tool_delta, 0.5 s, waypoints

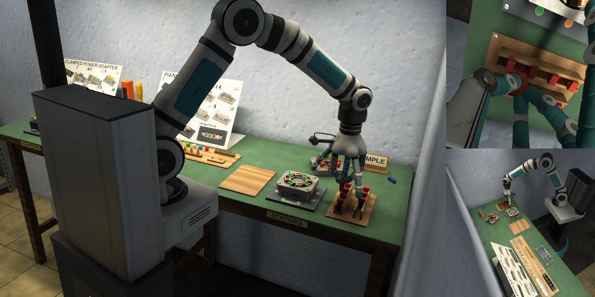R 360 535 998, 0 100 0, 88 0 47, 8, tips 0 -12 145, 95 -31 142, 7 10 145, -7 10 145, -90 -29 145. Base. Camera 644, 0 40 92, 100 0 0

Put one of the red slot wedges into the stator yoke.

R585468495501501599492t500518488i498501501m493486490r508486490l500500500 B500500500
